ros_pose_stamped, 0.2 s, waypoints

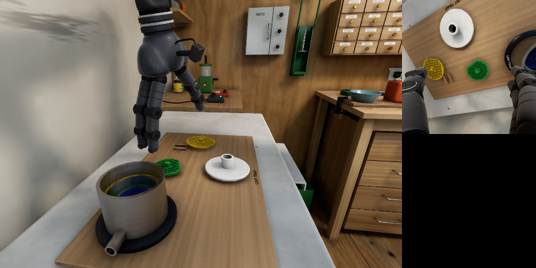R 658 -424 149, -15 -14 -98, 76 62 -20, 152, tips 0 -92 177, 15 91 178, -15 91 178. Camera 723 3 287, -25 -89 -37, -96 28 -1
pose: {position: {x: 0.6576, y: -0.4245, z: 0.1494}, orientation: {x: -0.425, y: -0.899, z: 0.096, w: 0.037}}
gripper: {position: 0.1523}
thumb: {thumb_x: 0.0000, thumb_y: -0.0919, thumb_z: 0.1767}
index: {index_x: 0.0152, index_y: 0.0912, index_z: 0.1780}
middle: {middle_x: -0.0152, middle_y: 0.0910, middle_z: 0.1780}

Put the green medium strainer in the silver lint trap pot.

pose: {position: {x: 0.6367, y: -0.4665, z: 0.1267}, orientation: {x: -0.420, y: -0.901, z: 0.097, w: 0.042}}
thumb: {thumb_x: 0.0000, thumb_y: -0.0918, thumb_z: 0.1767}
index: {index_x: 0.0152, index_y: 0.0908, index_z: 0.1781}
middle: {middle_x: -0.0152, middle_y: 0.0901, middle_z: 0.1779}
